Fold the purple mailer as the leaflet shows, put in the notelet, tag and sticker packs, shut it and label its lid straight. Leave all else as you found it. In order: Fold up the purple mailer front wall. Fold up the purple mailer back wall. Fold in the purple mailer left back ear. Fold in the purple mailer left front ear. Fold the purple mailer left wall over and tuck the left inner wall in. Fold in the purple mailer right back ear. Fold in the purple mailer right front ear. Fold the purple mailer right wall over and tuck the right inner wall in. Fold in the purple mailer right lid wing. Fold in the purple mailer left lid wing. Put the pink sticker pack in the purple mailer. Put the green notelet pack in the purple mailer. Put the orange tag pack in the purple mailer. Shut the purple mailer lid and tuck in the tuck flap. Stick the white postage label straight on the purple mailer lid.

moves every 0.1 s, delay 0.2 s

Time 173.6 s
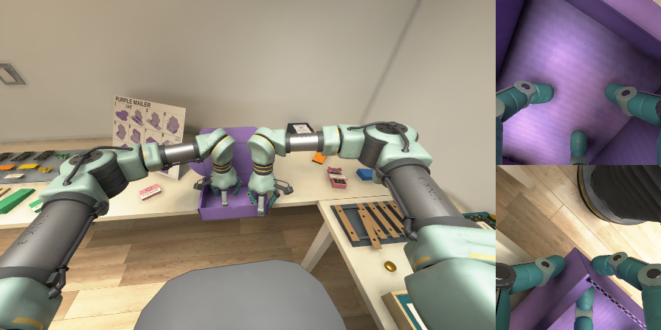C541 R514622335502598480406495466021t500478644i518511643m496512638e579552326 L481625349500600501410500543057t500537646i531483645m468482645e420562313 E493540

R505502496503499500500m507480492
R505502496503499500500i471477475m507479491
R505502497503499500500i474477476m508478490
R506502498503499500500
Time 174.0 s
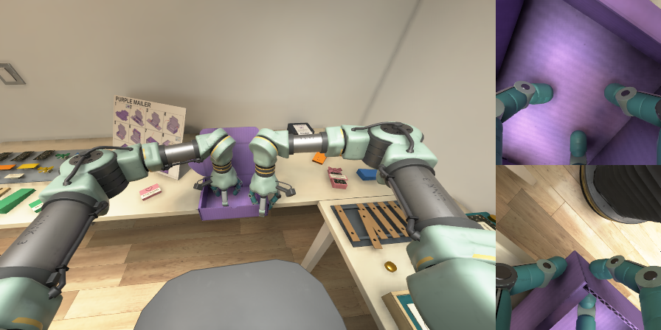C541 R515622334501598483407495464018t500480644i514511643m496513639e581552325 L481625349500600501410500543057t500537646i531482645m468482645e420562313 E493540

R506502497503500500500t501530481i476477477m507477490
R506502497503500499500
R506502497503501499500t501531480i477476477m506477490
R506502497503501499500
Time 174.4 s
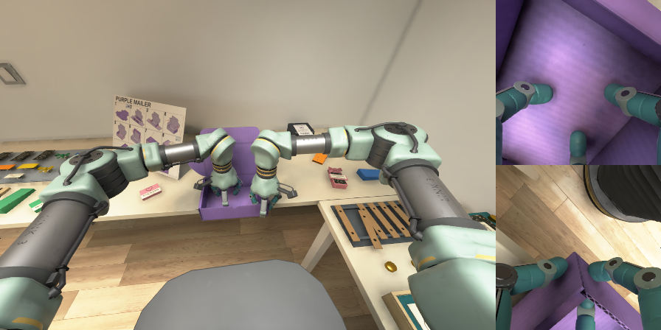C541 R515622333500599486407495463017t500480644i512511642m495513640e583552324 L481625349500600501410500543057t500536646i531482645m468481645e421562313 E493540

Rt501530479i479477478m506476490
hold
Rt501527481i480479480m506479492
Rt501525483m505485494
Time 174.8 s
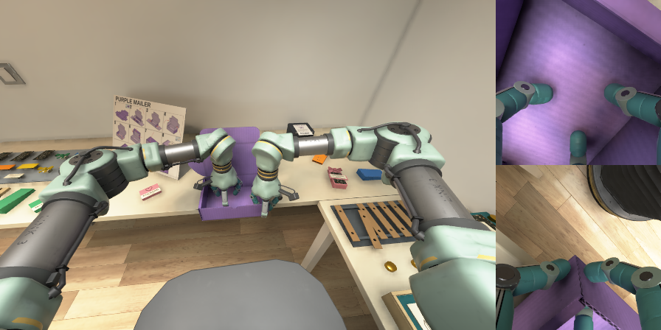C541 R516622332500599489407496463010t500484642i510508640m494508639e583552324 L481625349500600501410500543057t500537646i531482645m468482645e420562313 E493540

hold
hold
Rt501523484i481485483m507490494
R500500502t500511494i492492494m503495498
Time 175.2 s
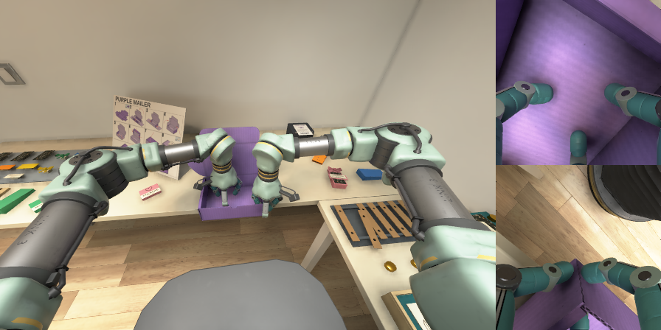C541 R516622332501599489407497463006t500486641i510506639m494505639e583552324 L481625349500600501410500543057t500537646i531482645m468482645e420562313 E493540

Rt500499500i500499500m499500500
R500499502t500498500i501500500m498500500
R500498501t500498500i501500500m498500500
R500497501m498500500
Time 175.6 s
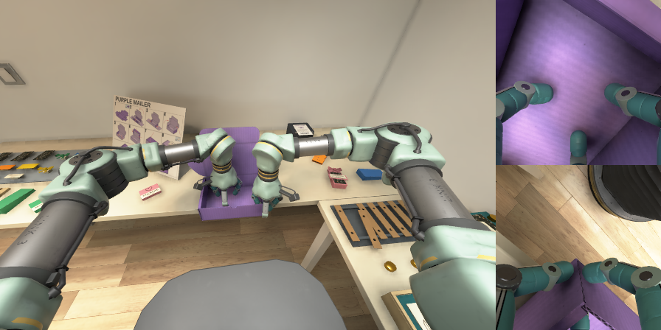C541 R516622332501599489407497463009t500485642i511508640m494506640e583552324 L481625349500600501410500543057t500537646i531483645m468482645e420562313 E493540

hold
hold
Ri498498499
hold
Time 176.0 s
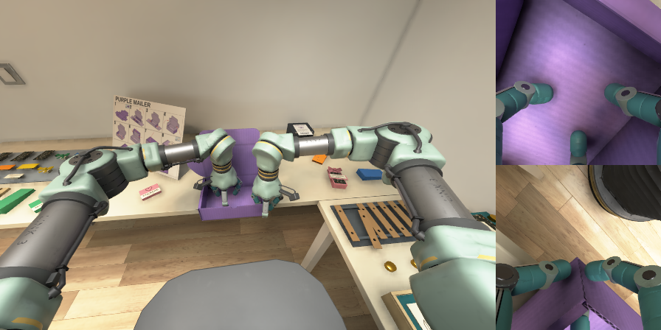C541 R516622333501599489407497463012t500483642i513509641m492507640e583551324 L481625349500600501410500543057t500537646i531483645m468482645e420562313 E493540

Ri498498498
Rm500498500
R499499500t500497500i500499498m497500500
Rt500491503i507503503m487505504
R498498501t500489504i512506505m481508506
R498496501t500491504i513507506m485508506
R498494500t500494502i508505503m492505503
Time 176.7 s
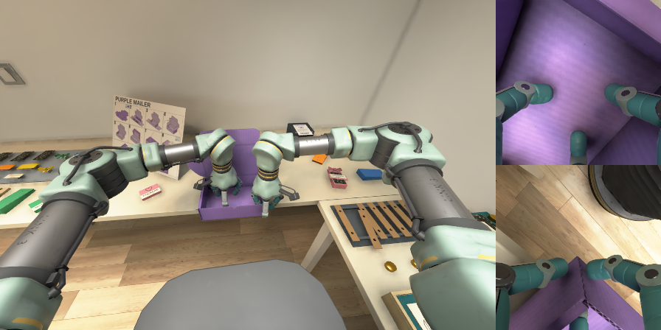C541 R516622333501599490407497463028t500476644i518510643m481510643e583551324 L481625349500600501410500543057t500537646i531483645m468482645e420562313 E493540

R499492500i504502502m498502501
R500491499i501501501
R500492499t500499500
hold
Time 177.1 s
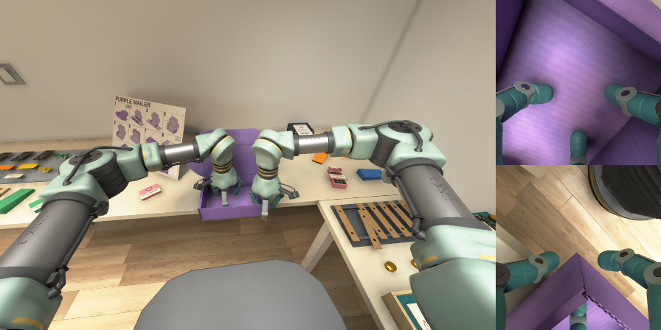C541 R516620333501599490407497463044t500470646i527515646m474515646e583550324 L481625349500600501410500543057t500537646i531483645m468482645e420562313 E493540

hold
hold
hold
R499490500t500503500i496498500m503498500
R499480500t500503499i494497498m505497498
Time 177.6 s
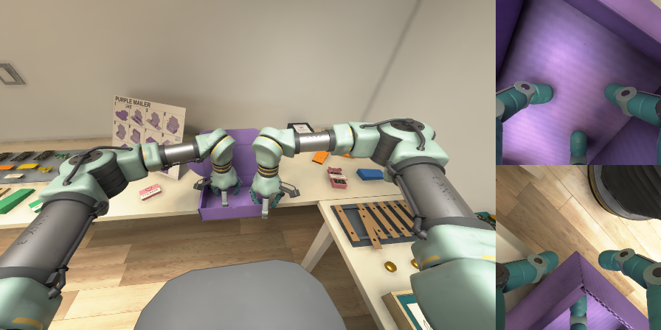C541 R516619333501599489407497463045t500470646i527515647m474515646e583549324 L481625349500600501410500543057t500537646i531483645m468482645e420562313 E493540

R499468500t500514495i481489491m519489492
R500463501t500502500i495497499m504498499
R502465508502505500500t500512496i485491493m515492494
R503472518504510500500t500495503i509505504m491505504
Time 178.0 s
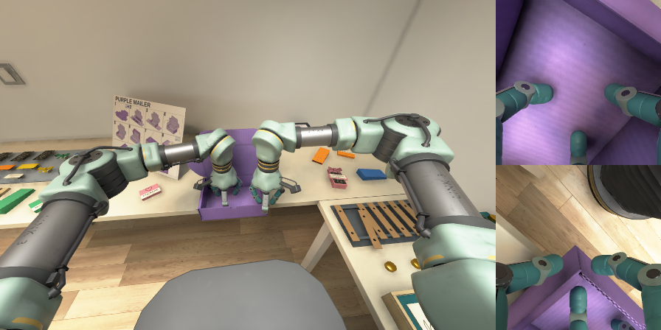C541 R516611333501599490407497463020t500479643i514508642m486508642e583545323 L481625349500600501410500543057t500537646i531483645m468482645e420562313 E493540

R505482527505515499500i509505504
R505491533506518499500m489506505
R506499534506519499500
R505505531506518500500e499503501
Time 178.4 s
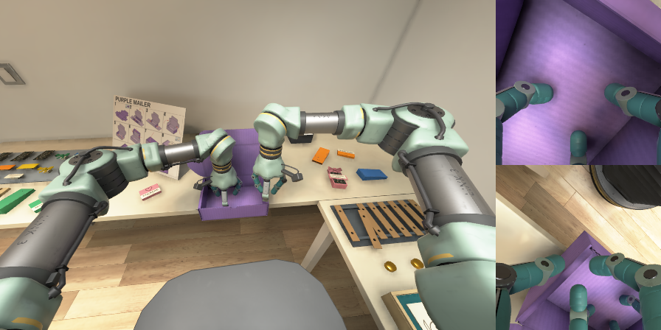C541 R517604340500600494403499476033t500475646i521512646m479512646e584540323 L481625349500600501410500543057t500537646i531483645m468482645e420562313 E493540

R504511522505513500500e500505501
R502516513
R501519505
R500519501
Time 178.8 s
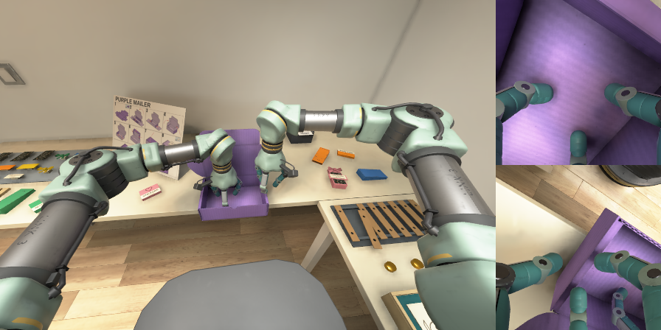C541 R518607348500600499400500491036t500474646i523513647m477513647e584542323 L481625349500600501410500543057t500537646i531483645m468482645e420562313 E493540

R500517500
hold
hold
R502515500i499503502m498503502
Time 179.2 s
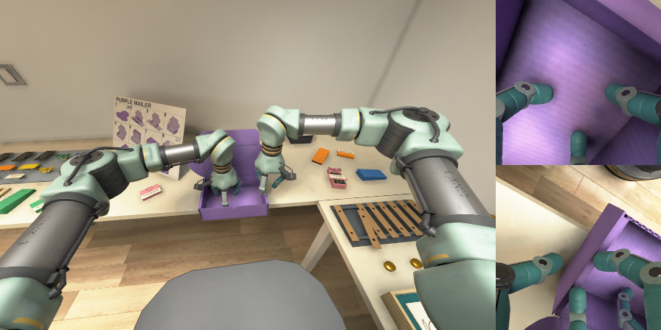C541 R518609349499600501400499492035t500474646i524511645m478511645e584543324 L481625350500600501410500543057t500538646i531482645m468482645e420562314 E493540

hold
Ri498504503
R502513500t500494500i503508503m492507503
R502505500i504509503m490508503
R503496500t500495500i505510504m489509503
R505486499500498502500i506509504m488508503
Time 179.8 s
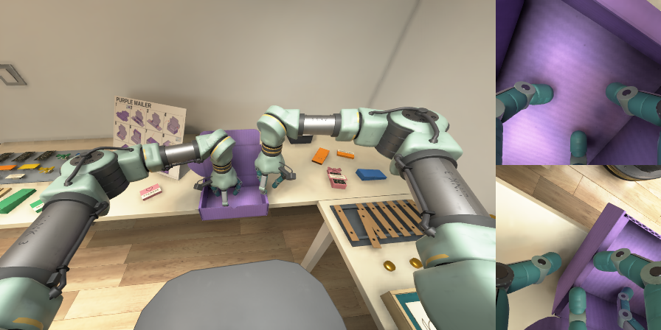C541 R518609350499600500400499492039t500470647i524513645m478513645e584543324 L481625350500600501410500543058t500538646i531482645m468482645e420562314 E493540

R507477498500496507500i507509503m488507503
R511475497501493513500i505504501m497501501
R516479497501491518500i500497499m503497499
R519485496501489521500i498495498m505496498
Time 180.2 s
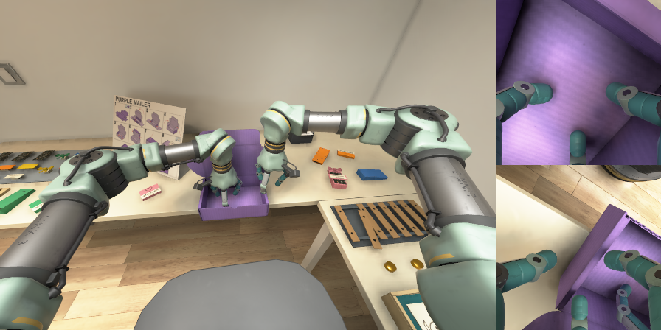C541 R520604349493600500401494489056t500468646i530522649m466521648e589542321 L481625349500600501410500543058t500538646i531482645m468481645e420562313 E493540

R520489497501489523500i498495498
R520491499502489524500m502498499
R519492501502490524500
R519492504503491524500m501499500
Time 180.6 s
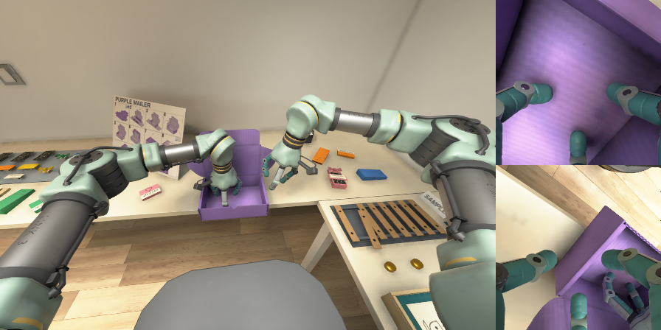C541 R525600348471596499407471477050t500468646i528517647m471517646e603547314 L481625349500600501410500543058t500539646i531482645m468481645e420562313 E493540

R519493507504493524500
R518494511506495524500
R517495514507497525500
R516496517508499525500
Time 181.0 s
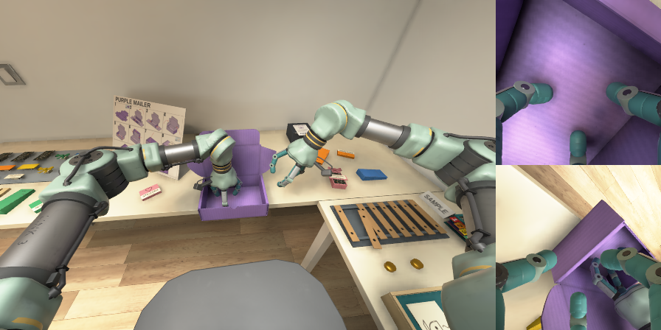C541 R530598349447585499420450468049t500468646i528516646m472516646e615555305 L481625349500600501410500543058t500539646i531482645m468482645e420562313 E493540

R516496520508500525500
R516497522508501524500
R515497524509502524500
R513498528509503524500
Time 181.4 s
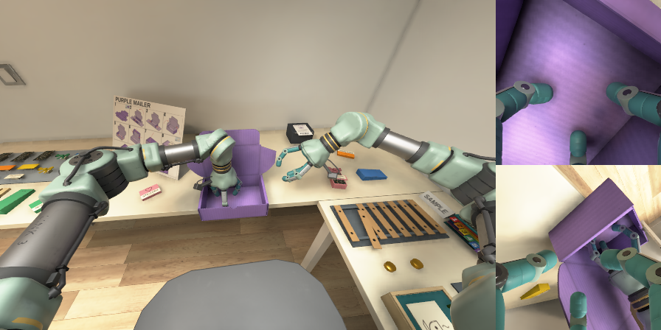C541 R535596355427568505436433462049t500468646i528516646m472516646e622563298 L480625349500600501410499543058t500539646i531482645m468482645e420562313 E493540

R511498534508503523500
R504498545506502518500
R496499553504501512500
R490499550
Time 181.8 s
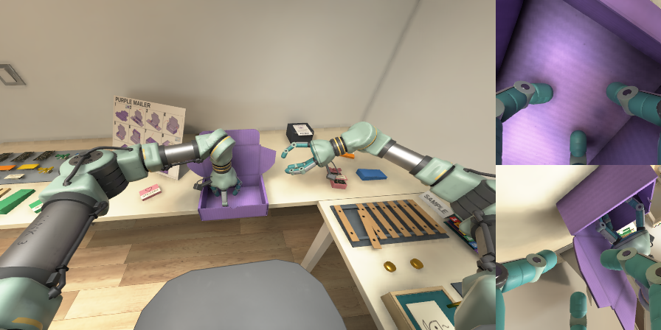C541 R538595366413547512452423457049t500468646i528516646m472516646e621571296 L480625349500600501410499543058t500539646i531482645m468482645e419562313 E493540

R489499541
R492498526
hold
hold
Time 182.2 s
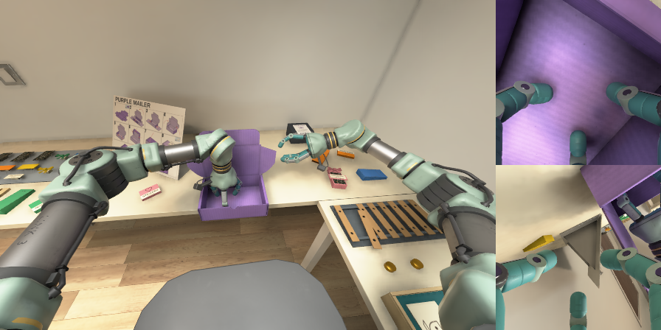C541 R536595379410542512457421456049t500468646i528516646m472516646e612573305 L481625349500600501410500543058t500539646i531482645m468481645e420562313 E493540

hold
hold
hold
R489499499501497500500
R478499498501494500500
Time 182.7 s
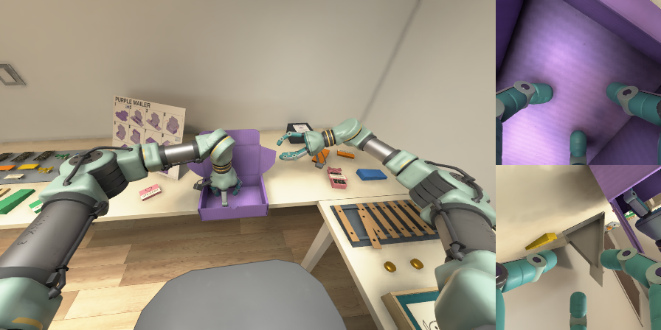C541 R536595381410542513457421456049t500468646i528516646m472516646e611573306 L480625349500600501410499543058t500539646i531482645m468482645e420562313 E493540

R467499498500490500500
R463499496500488500500
R470499491
R479499483
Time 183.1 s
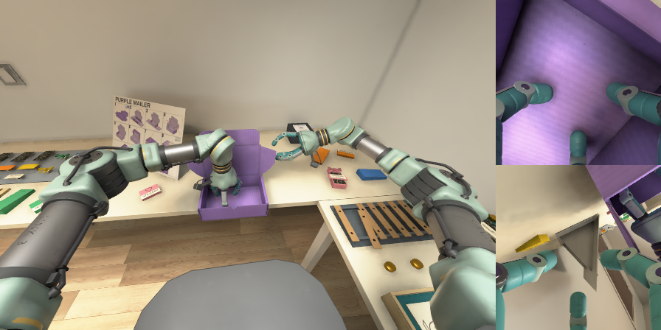C541 R528595380410542505461422452049t500468646i528516646m472516646e605573311 L480625349500600501410500543058t500539646i531482645m468482645e420562313 E493540

R487499474500495500500
R489499467500493500500
R482499466500492500500
R475499469500492500500
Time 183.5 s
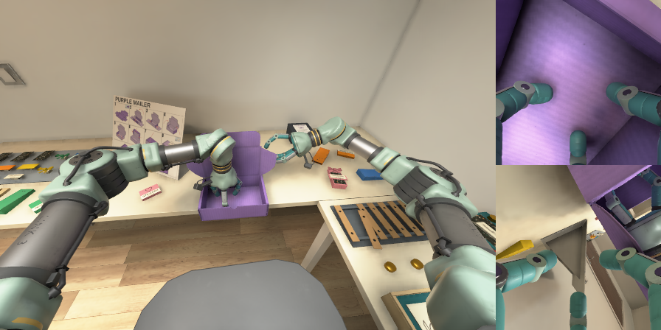C541 R522595374409542499464422449047t500468646i527515646m472516646e605573310 L481625349500600501410499543058t500539646i531482645m468482645e420562313 E493540

R468499477i503503501
R464499484
R463499490i505506502
R465499493i506507503
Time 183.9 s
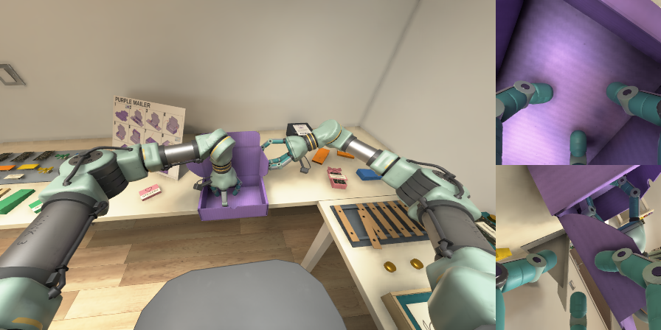C541 R515595366410542493467422447045t500468646i525512645m472516646e605574310 L480625349500600501410499543058t500539646i531483645m468482645e419562313 E493540

R475499497i504507502
R486499499
Ri500502501
Ri499501500
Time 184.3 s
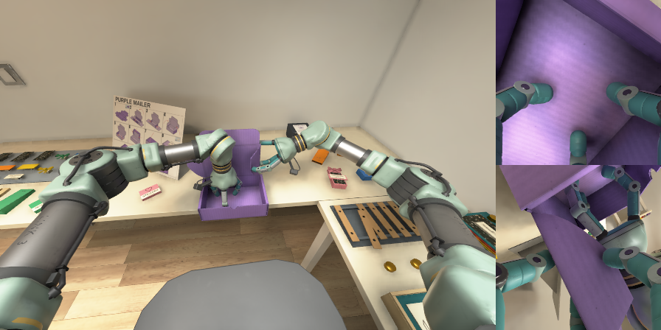C541 R506595365410542493468422447051t500468646i531519647m472516646e602575313 L481625349500600501410500543058t500539646i531482645m468482645e420562313 E493540

Ri498500500
Ri497500500
Rt500504500i499500500m503498500
R497500500t500512500i499499499m510494500
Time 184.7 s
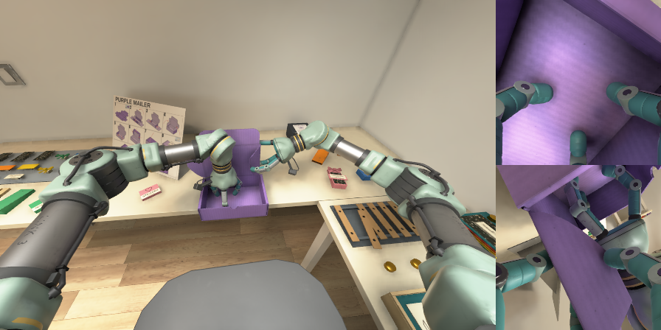C541 R506595365410542493468422447051t500468646i531518647m472516646e601575313 L481625349500600501410499543058t500539646i531482645m468482645e420562313 E493540

R496500501
R496500501t500506500m510494500
R496499502t500505498i491494498m506497498
R497499502t500517491i473484488m519490488
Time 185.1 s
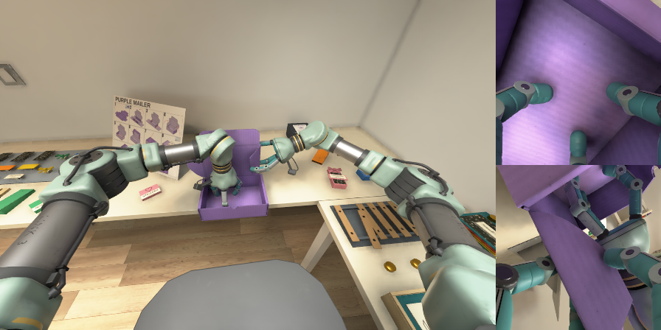C541 R506595365410542493468422447038t500477647i531518647m480511647e601575313 L481625349500600501410499543058t500539646i531482645m468482645e420562313 E493540

R498499502t500528483i460477476m531483476
R499499502t500528482i463479474m532483474
R500498502t500519488i475486482m523488481
Rt500519489m523488482
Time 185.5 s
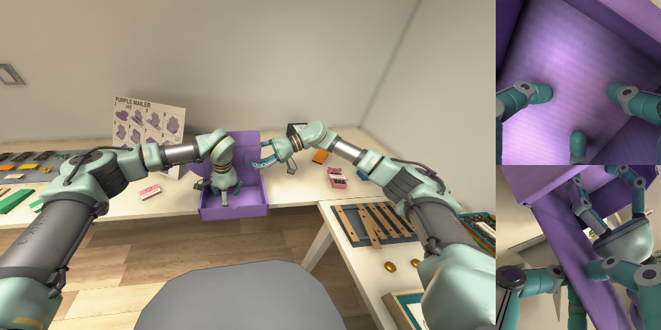C541 R505595366410542493468422447002t500492639i512507639m494501638e600575313 L481625349500600501410500543058t500538646i531482645m468481645e420562313 E493540

R500498502t500519488
Ri475486481m523488480
hold
Rt500521488i475486483m524488482
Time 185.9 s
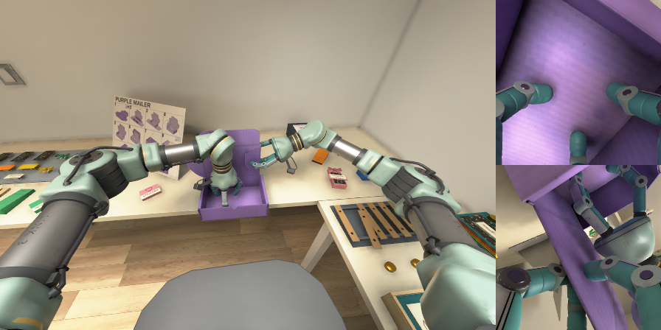C541 R505595367410542493468422447001t500493641i512506640m495501639e600575314 L481625349500600501410499543058t500539646i531482645m468482645e420562313 E493540

Rt500516492i481489489m519491489
R499499499t500512495i486492493m514494493
Rt500512493
R498500499t500509495i489494494m510495494
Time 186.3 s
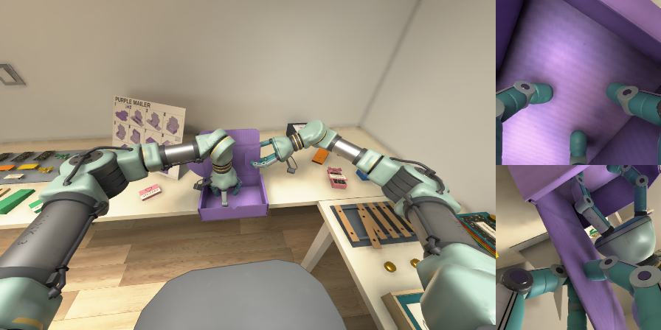C541 R505595367410542493467422447002t500493644i512507643m495502642e599575314 L480625349500600501410499543058t500539646i531483645m468482645e420562313 E493540

R501500499t500503498i496498498m504498498
R504500499t500499500i500500499m499500500
R510500499t500498500i501501500m498501500
R518500500t500497499i502501499m498501499
R528499501500504500500t500496499i502501499m497502499
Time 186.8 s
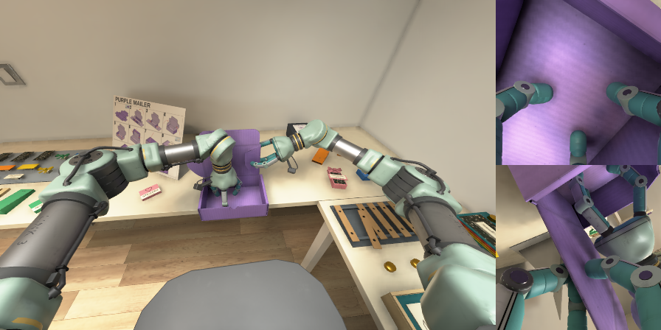C541 R506595367410542493468422447007t500490644i514509643m493503642e600575313 L481625349500600501410500543058t500539646i531482645m468481645e420562313 E493540

R536499501500508500500t500482501i512506501m485510502
R542499500500512500500t500470502i523513502m474517504
R544499499500514499500t500477502i521511503m479514504
R543499493500513497500t500489501i510506502m488508502
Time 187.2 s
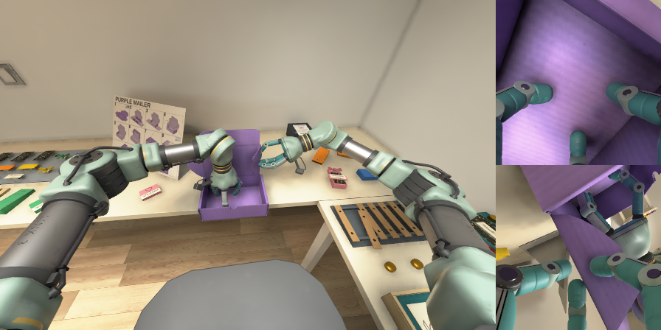C541 R516595367409542499464422449037t500473645i526515645m480511644e607575308 L481625349500600501410499543058t500539646i531482645m468482645e420562313 E493540

R538499486500510493500t500499501i499500501 L498507498
R526499474500503487500i496498501 L498498497
R514499464500497482500i496498500 L498485497
R503499457500492479500 L497465497
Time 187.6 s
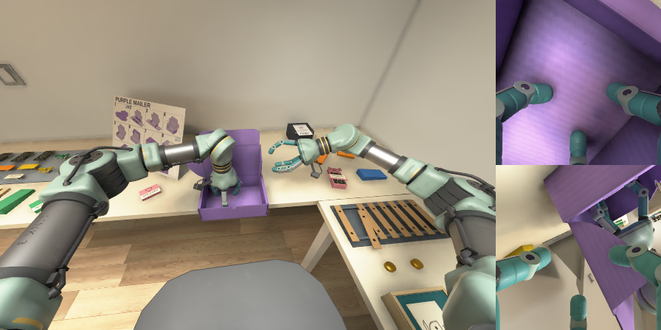C541 R529596364412547509454424454060t500462647i534520647m468518646e618572299 L480625349500600501410499543058t500539646i531482645m468482645e420562313 E493540

R498499453500490478500i499499500 L495445497500500499500t500502500i503498501m497498501
R494499453499490477500 L486437493501500495500
R490499456499490476500 L474440488501500490500t500501500
R482500462499492475500e482473521 L457454483501500484500
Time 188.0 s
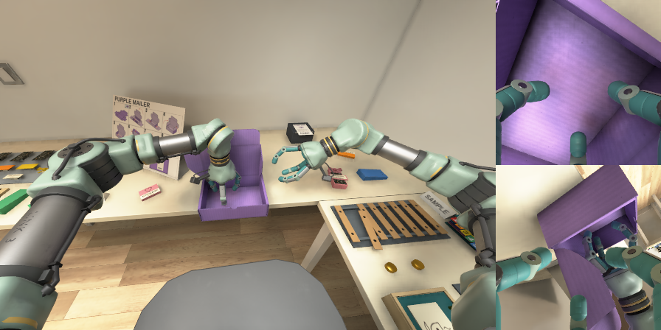C541 R530596350425566502443436450058t500462647i533519647m468519646e621564297 L479613347501600500410501543066t500541647i535480646m465480647e417553312 E493540

R473501469500493475500e473472529 L444467480501500479500
R463502478501496475500e458470538 L437477478502500477500
R456503485502497474500 L437483480502499475500
R450503490502499474500 L445486486503498475500
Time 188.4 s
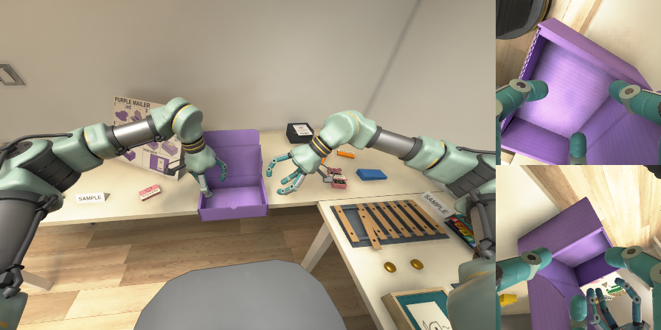C541 R523597340444583496432452445058t500462647i532519647m468519646e615556304 L465601343520598501412518543066t500541647i536480647m464479647e396553302 E493540

R448504493503500474500 L454490494504496475500
R446504495503500475500 L463494502505495475500
R446505497503500475500 L469496508505494476500
R448509507503500476500 L473498511505494476500
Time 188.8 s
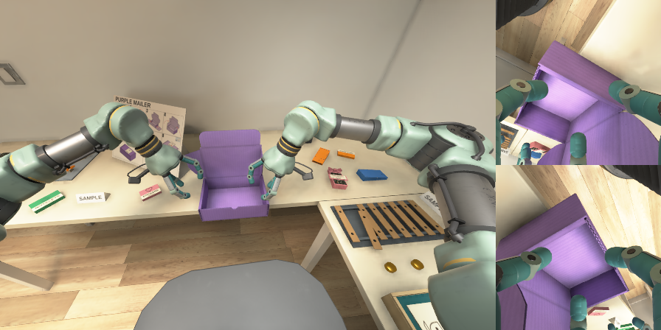C541 R509600338469595497422473444058t500462647i532519647m468519646e594546319 L451597340545589506418539541067t500541647i536480647m464479647e378561286 E493540

R453514518502500477500 L475498513505493476500
R465525529502500482500 L477499514505493475500
R478534533502500487500 L478499515505492475500
R490546527 L479499516505492476500
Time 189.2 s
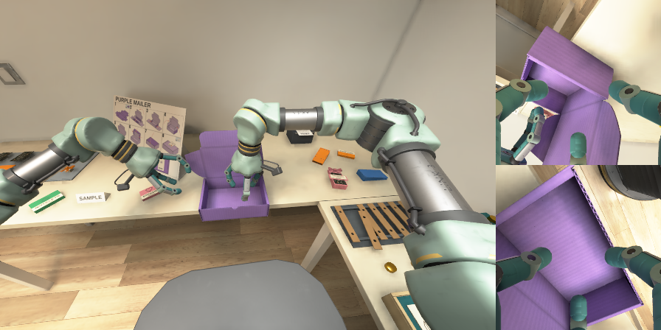C541 R495604342494600499418494443058t500462647i532519647m468519646e567539326 L444596344566574514428558539067t500541647i536480647m464479647e372570276 E493540

R497552517 L480499518505492476500
R500548508 L481499526505493478500
R500539503 L484499536505494480500
R500529501 L491499549503496486500
